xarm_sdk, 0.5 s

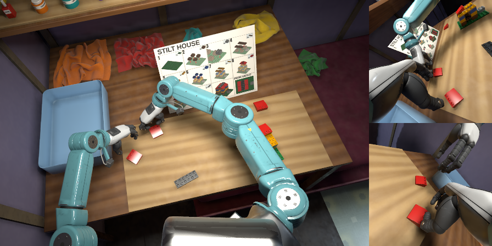R 651 -181 846, 0 -1 -100, 26 96 -1, 14, tips 17 26 107, 17 68 109, 6 43 74. L 622 -46 923, 0 0 -100, -23 97 0, 63, tips 15 -8 124, 24 -85 125, 7 -85 125. Base. Camera 136 10 1851, 39 -26 -89, -66 -75 -7
right.set_servo_cartesian([651.0, -180.9, 846.5, -179.6, -0.2, 164.8])
right.set_gripper_position(126)
right.move_thumb(17.3, 26.5, 107.1)
right.move_index(16.9, 68.3, 109.3)
right.move_middle(6.2, 43.1, 74.4)
left.set_servo_cartesian([621.5, -45.6, 922.7, -179.9, -0.1, -166.4])
left.set_gripper_position(555)
left.move_thumb(15.3, -7.7, 124.4)
left.move_index(23.6, -85.4, 125.2)
left.move_middle(6.7, -85.4, 125.0)
base.move(0.0, 0.0, 0.0)

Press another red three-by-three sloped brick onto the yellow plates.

right.set_gripper_position(850)
right.move_thumb(16.9, -11.5, 123.5)
right.move_index(22.2, 103.6, 125.1)
right.move_middle(6.0, 103.0, 124.9)
left.set_gripper_position(554)
left.move_thumb(15.4, -7.9, 124.4)
left.move_index(23.6, -85.7, 125.2)
left.move_middle(6.7, -85.6, 125.0)
